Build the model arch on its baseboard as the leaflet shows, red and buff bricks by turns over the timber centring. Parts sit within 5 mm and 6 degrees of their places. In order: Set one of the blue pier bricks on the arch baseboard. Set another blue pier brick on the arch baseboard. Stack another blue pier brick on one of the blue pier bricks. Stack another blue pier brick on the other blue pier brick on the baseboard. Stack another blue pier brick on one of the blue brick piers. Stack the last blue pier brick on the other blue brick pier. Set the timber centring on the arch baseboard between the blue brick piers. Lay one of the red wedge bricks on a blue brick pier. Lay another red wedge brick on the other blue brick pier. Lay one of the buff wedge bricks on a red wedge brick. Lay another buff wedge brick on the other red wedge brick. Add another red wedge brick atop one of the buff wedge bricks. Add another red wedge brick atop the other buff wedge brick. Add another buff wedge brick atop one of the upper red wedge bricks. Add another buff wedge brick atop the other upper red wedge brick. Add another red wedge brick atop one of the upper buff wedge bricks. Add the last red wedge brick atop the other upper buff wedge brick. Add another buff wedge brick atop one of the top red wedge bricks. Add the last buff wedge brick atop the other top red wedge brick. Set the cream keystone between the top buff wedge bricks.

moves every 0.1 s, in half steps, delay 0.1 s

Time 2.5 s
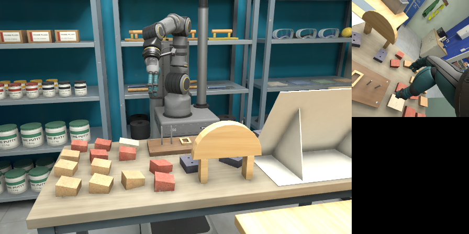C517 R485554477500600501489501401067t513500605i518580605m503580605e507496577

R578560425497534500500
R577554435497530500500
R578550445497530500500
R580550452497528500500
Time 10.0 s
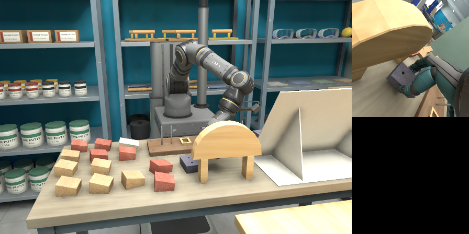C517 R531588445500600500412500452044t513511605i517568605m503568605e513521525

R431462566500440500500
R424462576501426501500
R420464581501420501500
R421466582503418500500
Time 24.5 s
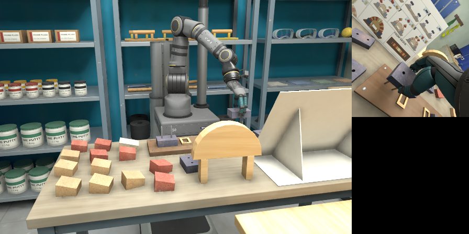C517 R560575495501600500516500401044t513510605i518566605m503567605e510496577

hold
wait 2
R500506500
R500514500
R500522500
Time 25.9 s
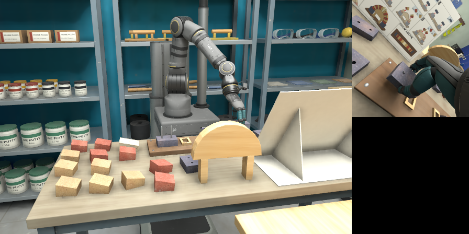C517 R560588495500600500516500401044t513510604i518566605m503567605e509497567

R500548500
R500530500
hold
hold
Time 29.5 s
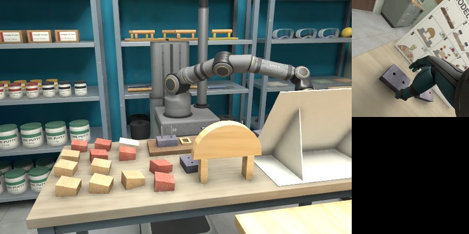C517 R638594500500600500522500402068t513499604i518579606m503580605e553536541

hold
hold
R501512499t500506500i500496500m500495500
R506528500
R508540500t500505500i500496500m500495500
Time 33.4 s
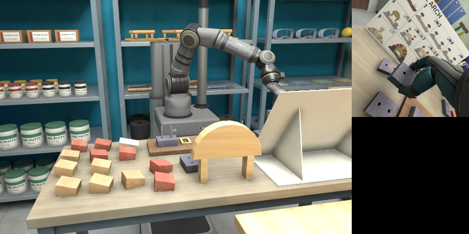C517 R594575495501600500522500402044t512510605i517567605m504567605e514503549

R348474485
R354478485
R360482484
R361484483499502501500
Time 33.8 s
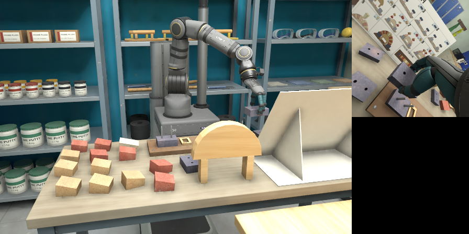C517 R572572493500600501521501402044t512510604i517567605m504567605e510497570

R358482480
R353484480497504500500
R350486480
R347492483
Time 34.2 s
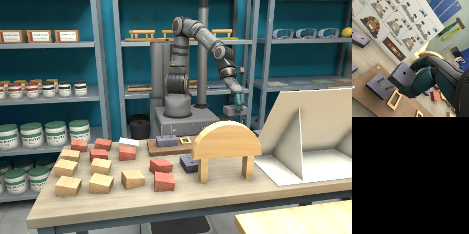C517 R553570491500600500520500402044t512510604i517567605m504567605e511497581

R347496483500502500500
R345500482
R345504482501502501500
R344508483501502501500
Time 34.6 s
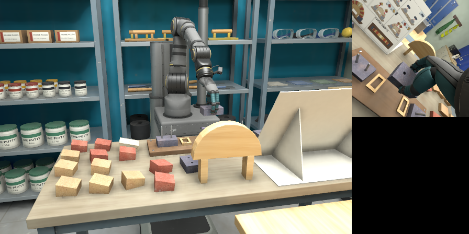C517 R528570487501600500518500402044t512510604i517567605m504567605e507497585

R347510483
R351514485
R361516483
R385520487
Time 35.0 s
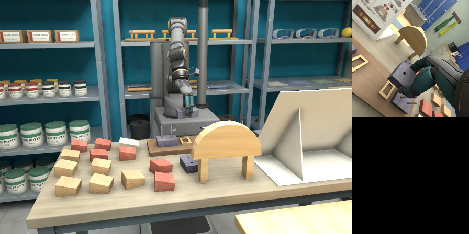C517 R508571485501600500518500402044t512510604i517567605m504567605e504497583

R412522490500502503500
R448522494
R472518498
R489512497
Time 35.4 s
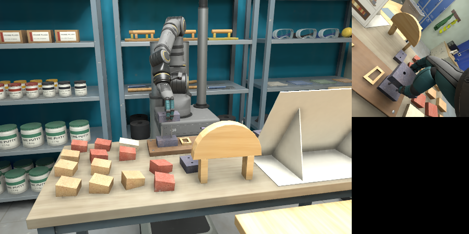C517 R493575483500600500517500401044t512510604i517567605m504567605e502496578

hold
hold
hold
hold
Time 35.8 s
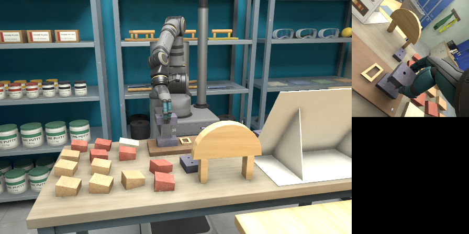C517 R492576483500600500517500401044t512510604i517567605m504567605e502496577

hold
hold
R500500500
hold
hold
R501500499
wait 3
R500506500
R500512500500502500500
R500518500
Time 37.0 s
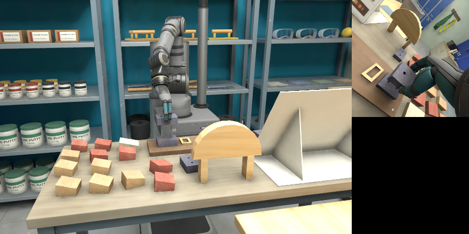C517 R492577483500600500517500401044t512510604i517567605m504567605e502496577

R500524500
R500532500
R500542500
R500552500
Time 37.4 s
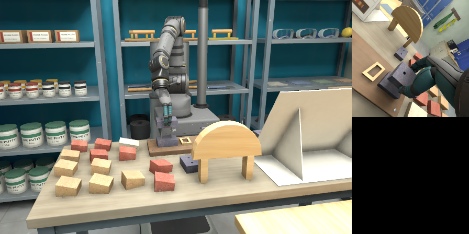C517 R492580483500600500516500401044t512510604i517567605m504567605e502496576

R500558500
R500552500
R500542500t504528493m499489497
R497528500
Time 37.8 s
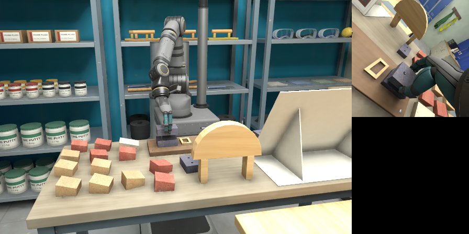C517 R492588483500600500516500401044t511510604i517567605m504567605e501496570

hold
hold
hold
hold
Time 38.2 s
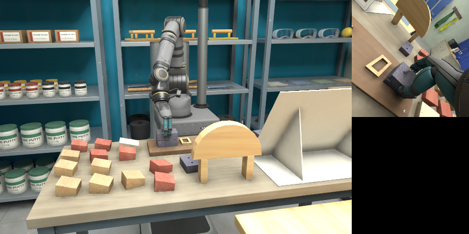C517 R492591483500600500516500401044t513510604i517567605m502567605e501497569

Rt501528494i501482497m501490498
R500500500t500522496i501486498m501492498
Rt500508500i500495500m500497500
R501500499t500499500i499500500m499500500
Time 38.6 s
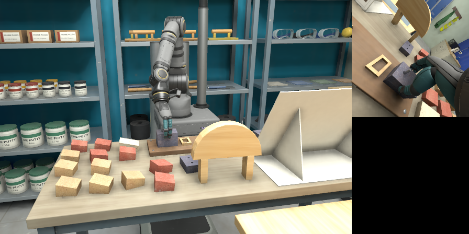C517 R492591483500600500516500401046t513509605i518567605m503568606e501497569

Ri499501500m499501500
R501496499t501499500i499502500m500502500
R499482499t501499500i500502500m500502500
R501462499t501494500i500506500m500505500
R516436498t500490500i500511500m501510500
R534418499t499492500i501509500
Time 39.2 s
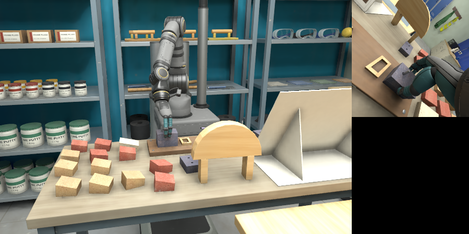C517 R492588483500600500516500401055t514504605i517573605m502572606e502496571

R568414499500496500500
R599422498500492500500
R626440499500488500500t500501500
R643458499500486500500
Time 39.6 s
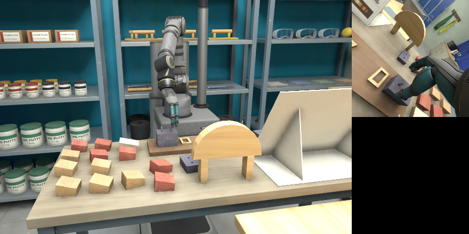C517 R500578483500600500518500402069t513498605i518580605m503579606e503496578

R651474498501486499500
R654486498501484499500
R657496498501484499500
R657500498500484497500
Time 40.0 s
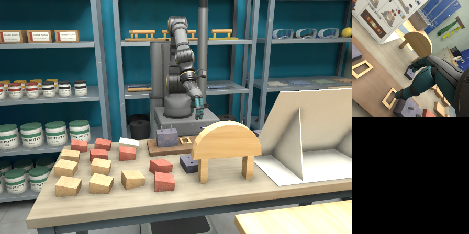C517 R524572483499600500526501403068t513499605i518580605m503579605e505496579

R657506498499484499500
R656510500499484499500
R656518500499484499500
R656522500500484497500
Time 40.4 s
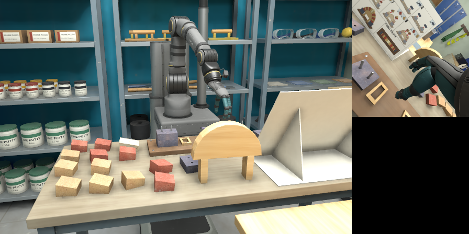C517 R548573483499600500533500406068t513499605i518580605m503579605e507496572

R654528498500484497500
R654532498500484497500
R651536498500484497500
R651540498499484499500
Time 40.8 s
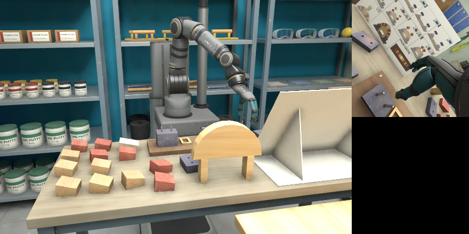C517 R568576483499600500540501408068t513499605i518580605m503579605e510498562

R648546498499484499500e560546411
R647550500499484499500
R640552499499486499500
R630552500500488497500
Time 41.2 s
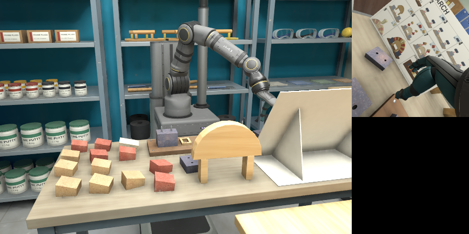C517 R593584484499600500549500413068t513499605i518580605m503579605e521506546

R605548501
R578544500
R547534500
R524526501
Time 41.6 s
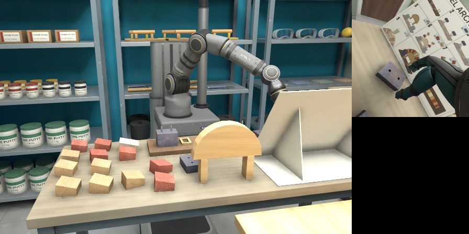C517 R610591484500600501552501415068t513499605i518580605m503579605e531514540

hold
R503506500
hold
R499500499
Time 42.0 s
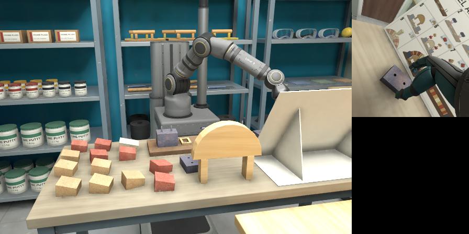C517 R612594484500600500552500415068t513499605i518580605m503579605e532515540

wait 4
R496498499
hold
hold
hold
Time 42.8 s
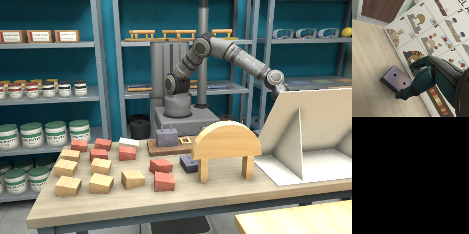C517 R612594484500600500552500415068t513499605i518580605m503579605e532515540

R497498500
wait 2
R500512500t500502500i500498500m500497500
R503528503t500504500i500495500m500495500
R504540504t500504500
R506544506t500504500i500496500m500495500
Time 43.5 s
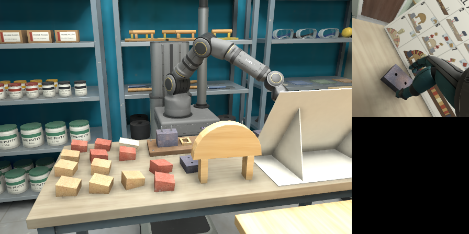C517 R612596484500600500552500415062t513502605i518577605m503576605e533516540

R506538506500500500500t500504500i500495500m500495500
R503530503t500504500m500495500
Rt500504500i500495500m500495500
Rt500504500i500495500m500495500
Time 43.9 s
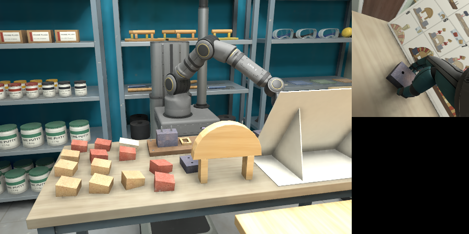C517 R613602485500600500552500415052t513506605i518571605m503570606e535518539

Rt500504500i500495500m501500500
Rt500504500i500501500m500501500
Rt500505500i500497500m500497500
Rt500515499i500489499m500493499
Rt501525495i500482497m500489498
R499498499t502527494i499482496
R497488500t502528493i499480496m500488497
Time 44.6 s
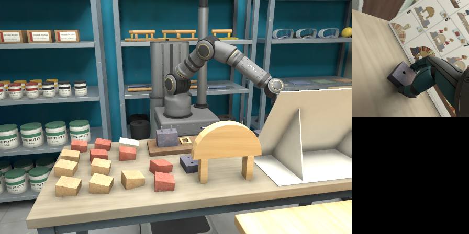C517 R613602485500600500552500415044t513511605i518568605m503568606e536518539

R497474500
R499452499
R499436499i500481496
R500432500
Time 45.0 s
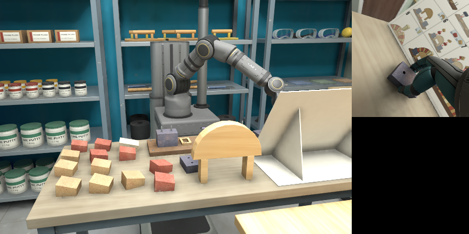C517 R613600485500600500552500415044t513511605i517567605m503567605e535517539

R499438499
R497458500
hold
hold
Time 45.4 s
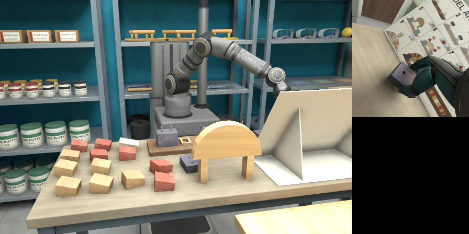C517 R613590485500600500552500415044t513511605i518567605m503567605e532514541

hold
hold
R487486502
R473472505500502500500
R446456510500508500500
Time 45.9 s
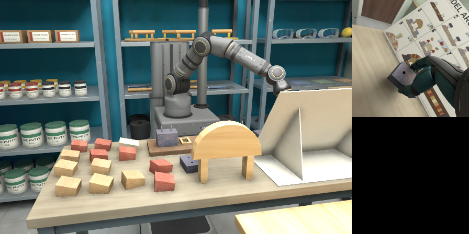C517 R613589485500600500552500415044t513511605i518567605m503567605e531513541

R418446516500514500500
R394442520500522500500
R379442522500526500500
R369446524501530501500
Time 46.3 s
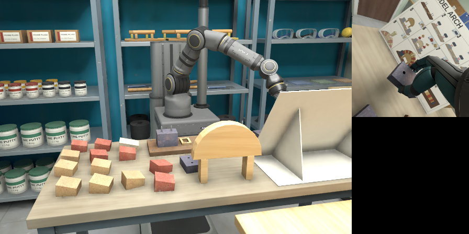C517 R604583487501600500548500412044t513511605i518567605m503567605e525507546

R365452525501532501500
R360458527501534501500
R360466527501534501500
R365476525501530501500
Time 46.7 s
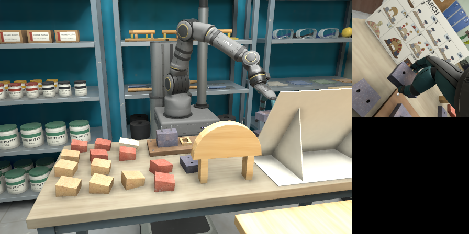C517 R584576490501600500534500406044t513511605i518567605m503567605e515499559

R375486524503526500500
R400498518503520500500
R430510513
R458516506
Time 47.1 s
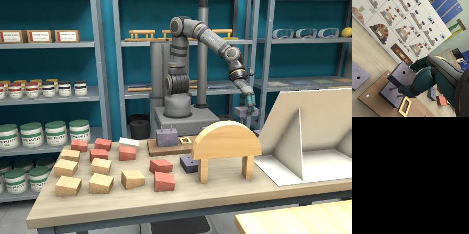C517 R565573494501600500520500402044t513510605i518567605m503567605e508496573

R477518503
hold
hold
hold
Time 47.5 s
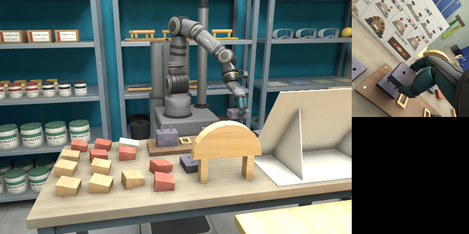C517 R560576495501600501517501401044t513511605i518567605m503567605e507496575

hold
R499506499
R499514499
R499522499
R500526500499500499500
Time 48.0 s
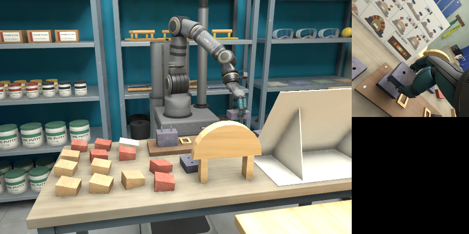C517 R560577495500600501517501401044t513511605i518567605m503567605e508496575

R500532500
R499540499
R499552499
R499560499
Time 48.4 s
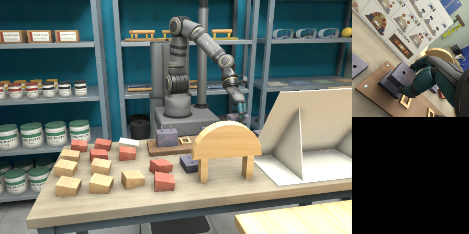C517 R560581495501600500517500401044t513511605i518567605m503567605e508496573

R499556499
R500544500
R500528500
hold
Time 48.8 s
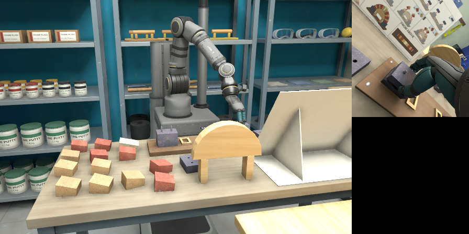C517 R560590495501600500517500401044t513510605i518567605m503567605e510497567

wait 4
R497500500t500515498i499490499m501494499
R499502499t500501500i500499500m500499500
R497500500t500499500i500501500m500501500
R499496499t500499500i500502500m500502500
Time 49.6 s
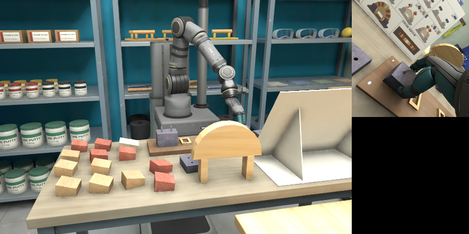C517 R560591495501600500517500401047t513509605i518568605m503569605e510497566

R497480500t500499500i500502500m500502500
R496462496500502500500t500498500i500502500m500503500
R481438482500510500500t500491500i500507500m500508500
R461426463500524500500t500490500i500510500m500510500
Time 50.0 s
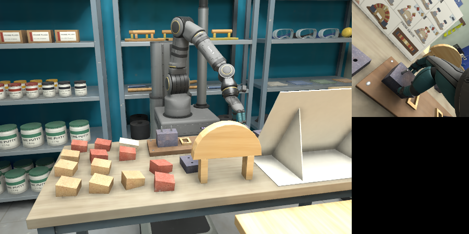C517 R560587495501600500516500401055t513505605i518572605m503573606e509497569

R432438438500550500500t500493500i500507500m500507500
R408460417500574500500
R392486402501592501500i500501500
R385506395501602501500
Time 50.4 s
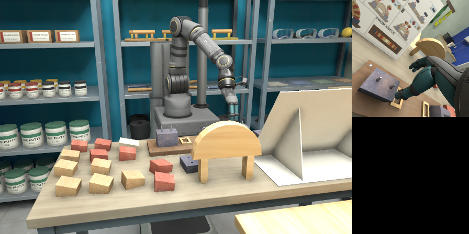C517 R551580486501600500492500400068t513498605i518579605m503580606e509497570

R382520392500606503500t500501500
R382528392499608501500
R382534392497610503500e510550374
R382538392499608501500
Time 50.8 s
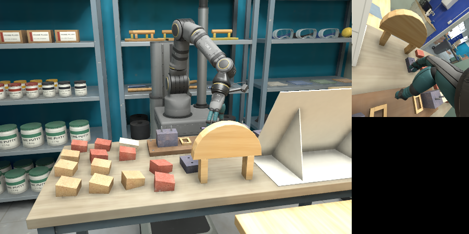C517 R534582470501600501442501419068t513499605i518580605m503580606e511500556

R385542395499606501500
R392544399499596501500
R411542417500572503500
R434540436500546503500
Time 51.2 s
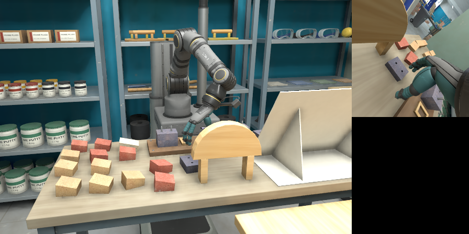C517 R516589453501600500407501464068t513499605i518580605m503580606e512513533

R458532460
R478526476
hold
hold
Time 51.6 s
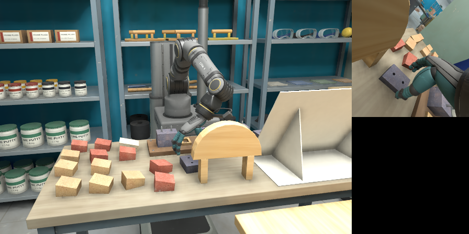C517 R511593448500600501404500474068t513499605i518580605m503580606e512519527

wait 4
R500500500
hold
R501500501
hold
hold
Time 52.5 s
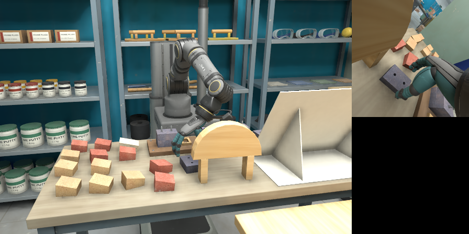C517 R511594448500600500404500474068t513499605i518580605m503580606e513519527

hold
hold
R500514497t499504500i500495500m500496500
R501528493
R501540490t500504500i500496500m500495500
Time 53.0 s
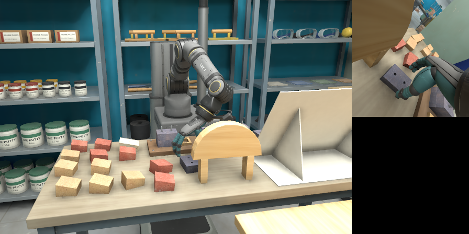C517 R511595448500600500404500474064t513501605i518577605m503578606e513519527

R503542489t500504500i500496500m500495500
R501538493t500504500i500495500m500495500
R500530494t500504500m500495500
Rt500504500i500495500m500495500
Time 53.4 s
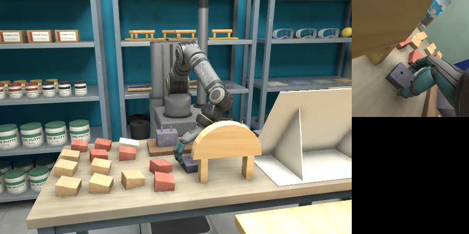C517 R511601446500600500404500474052t513506605i518571605m503571606e514523524

R500508497t500504500i500495500m500495500
Rt500504500i500500499m500500499
Rt500499500i500499500m500499500
Rt501509499i500493499m500496499
